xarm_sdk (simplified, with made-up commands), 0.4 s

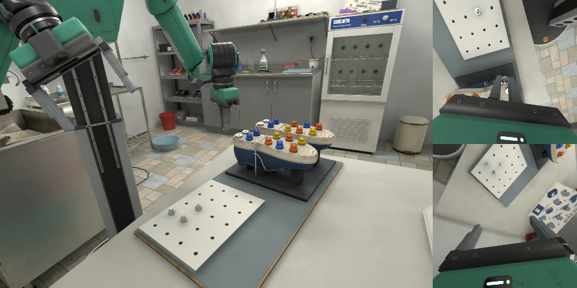R 517 13 365, 31 36 -88, 15 90 42, 110. L 336 358 209, 0 -1 -100, -100 7 -1, 16. Base. Camera 952 9 439, -82 42 -38, 48 88 -7
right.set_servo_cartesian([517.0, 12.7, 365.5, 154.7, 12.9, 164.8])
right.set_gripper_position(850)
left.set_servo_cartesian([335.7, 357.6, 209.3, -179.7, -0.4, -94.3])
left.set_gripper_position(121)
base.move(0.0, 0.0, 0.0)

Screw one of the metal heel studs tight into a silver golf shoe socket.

right.set_servo_cartesian([517.0, 12.7, 365.3, 154.7, 12.9, 164.8])
left.set_servo_cartesian([320.5, 404.7, 214.1, -180.0, -0.3, -76.6])
left.set_gripper_position(3)
base.move(0.1, -0.1, 0.0)
